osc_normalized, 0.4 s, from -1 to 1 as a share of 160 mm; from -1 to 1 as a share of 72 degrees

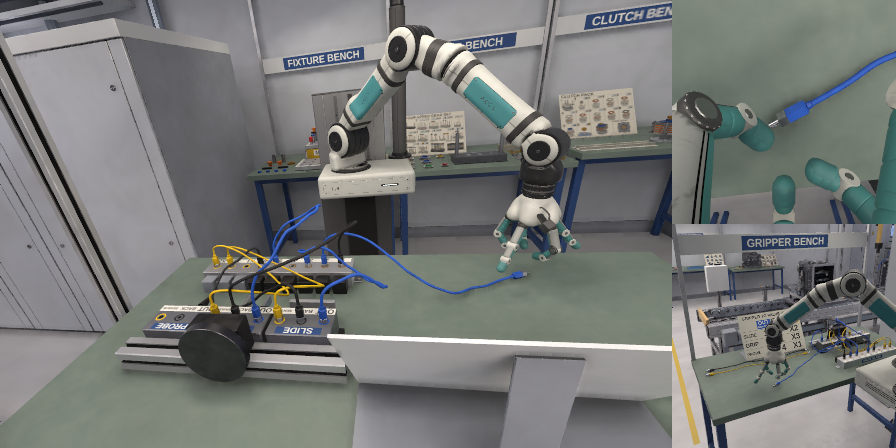R 479 433 64, 0 -1 -100, -91 -41 1, 33, tips 0 -25 132, 113 -37 129, 14 20 133, -14 20 132, -109 -35 133. Base. Camera 1152 87 473, -90 -14 -41, -10 99 -11

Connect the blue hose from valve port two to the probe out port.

[0.031, -0.069, -0.226, -0.001, 0.001, -0.049, 0.71, 0.000, 0.031, -0.014, -0.028, 0.010, 0.031, -0.019, -0.029, -0.013, 0.020, -0.025, -0.013, 0.024, 0.007, 0.018, 0.000, 0.000, 0.000]
